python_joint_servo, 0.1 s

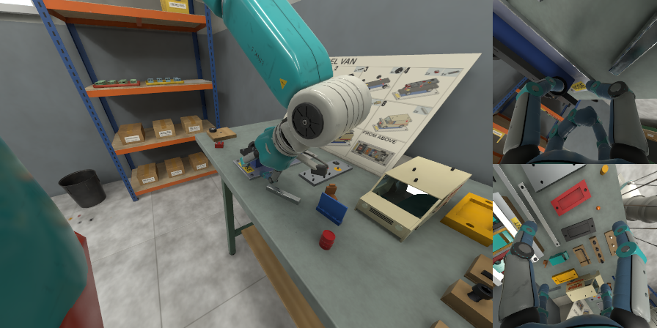R joints 77 76 -53 126 106 -98 -21, 354 -276 253, 0 0 -100, 0 100 0, 126, tips 0 -73 123, 72 0 123, 0 72 123, -72 0 123. L joints 92 34 -114 111 -112 95 -14, 416 258 51, 29 65 -70, -30 -63 -71, 0, tips 0 30 123, 31 0 123, 0 17 79, -30 0 123. Torso joints 486. Base. Head 42 32. Camera 143 59 251, 63 56 -53, 66 -75 0
right.servo_j([1.340, 1.331, -0.927, 2.198, 1.845, -1.717, -0.374])
right.gripper.move(0.126)
right.move_thumb(0.000, -0.073, 0.123)
right.move_index(0.072, 0.000, 0.123)
right.move_middle(0.000, 0.072, 0.123)
right.move_ring(-0.072, 0.000, 0.123)
left.servo_j([1.606, 0.601, -1.988, 1.940, -1.957, 1.650, -0.250])
left.gripper.move(0.000)
left.move_thumb(0.000, 0.030, 0.123)
left.move_index(0.031, 0.000, 0.123)
left.move_middle(0.000, 0.017, 0.079)
left.move_ring(-0.030, 0.000, 0.123)
torso.move(0.486)
base.move(0.000, 0.000, 0.000)
head.move(0.725, 0.557)

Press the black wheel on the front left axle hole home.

right.servo_j([1.342, 1.328, -0.928, 2.197, 1.844, -1.718, -0.371])
left.servo_j([1.605, 0.623, -1.998, 1.942, -1.970, 1.637, -0.264])
left.move_index(0.032, 0.000, 0.124)
left.move_middle(0.000, 0.018, 0.079)
